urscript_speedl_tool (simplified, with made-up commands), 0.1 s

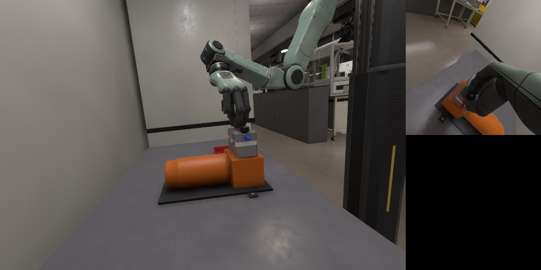R 97 75 567, -1 100 -1, 25 0 -97, 26, tips 19 33 148, 31 78 150, 9 79 149, -13 48 79. Camera 260, -2 19 98, 100 10 0

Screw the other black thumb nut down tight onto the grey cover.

speedl(in_tool([0.001, -0.002, 0.004, -0.01, 0.00, 0.47]), a=5)
rq_move(217)
set_thumb([0.000, 0.010, 0.000])
set_index([0.000, 0.000, 0.000])
set_middle([0.000, 0.000, 0.000])
set_ring([0.000, 0.000, 0.000])
